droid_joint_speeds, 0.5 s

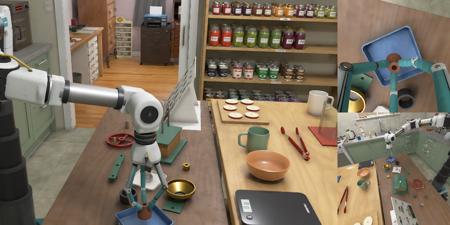R joints 76 63 -89 78 86 -77 -140, 579 -539 78, 0 0 -100, -91 41 0, 18, tips 0 -15 198, 14 8 199, -13 7 198. Torso joints 476. Base. Camera 564 -1395 700, 8 93 -37, 100 -8 3

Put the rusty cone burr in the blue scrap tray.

[-0.05, -0.04, -0.06, -0.07, 0.01, 0.11, -0.02, 0.98, 0.000, -0.016, 0.005, 0.024, 0.015, 0.009, -0.024, 0.012, 0.010, -0.002, 0.000, 0.000, 0.000]
